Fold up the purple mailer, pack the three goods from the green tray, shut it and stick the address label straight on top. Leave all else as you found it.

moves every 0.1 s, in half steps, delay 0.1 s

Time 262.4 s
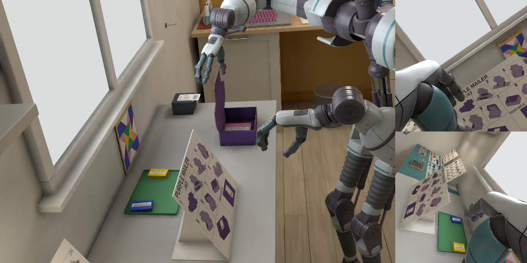C529 R493688706491599485446483417119t521477647i530639650m506640649e567643834 L536687554459591509588542480050t521477653i530407654m506407654e670718535

B504507500
B507512500
B510516500
B513521500
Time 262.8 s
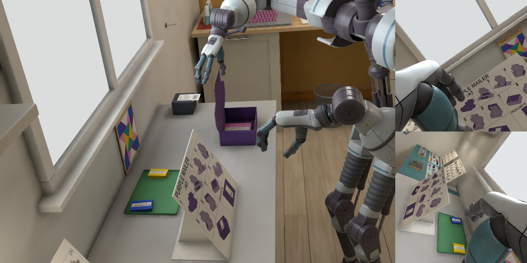C529 R492688704491598485446483417119t521477647i530639650m506640649e567643831 L536687552459591509588542480050t521477653i530407654m506407654e670718532

B515525500
B517528500
B519531499
B520534499
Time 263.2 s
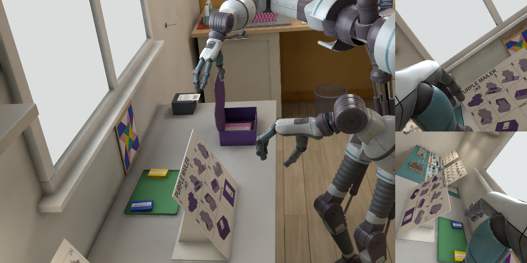C529 R490688694491599485446483417119t521477647i530639650m506640649e565643819 L534688541459591509588542480050t521477653i530407654m506407654e668718521

B521536500
B522537500
B523538500
B523538499
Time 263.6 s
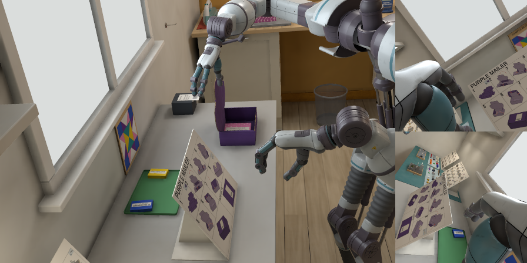C529 R488688677491599485446483417119t521477647i530639650m506640649e563643802 L532688524459591509588542480050t521477653i530407654m506407654e665718503

B523537500
B522536500
B520535500
B519532499
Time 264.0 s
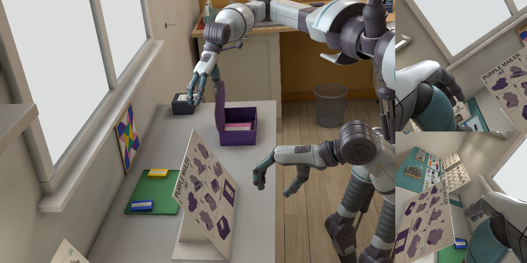C529 R484688656491599485446483417119t521477647i530639650m506640649e560643784 L528688503459591510588542480050t521477653i530407654m506407654e662718485

B518529499
B516526500
B513522500
B510517500
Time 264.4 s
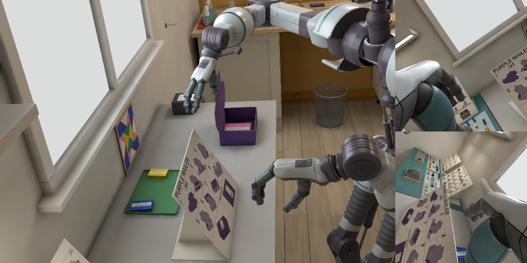C529 R482688641491599486446483417119t521477647i530639650m506640649e558643769 L526688489459591510588542479050t521477653i530407654m506407654e660718470

B508513500
B505509500
hold
hold
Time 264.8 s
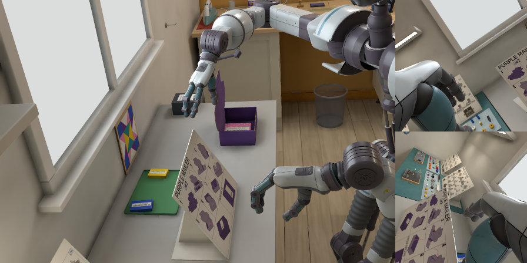C529 R481688634491599486446483417119t521477647i530639650m506640649e557643762 L525688482459591510588542479050t521477653i530407654m506407654e659718463

hold
hold
hold
hold
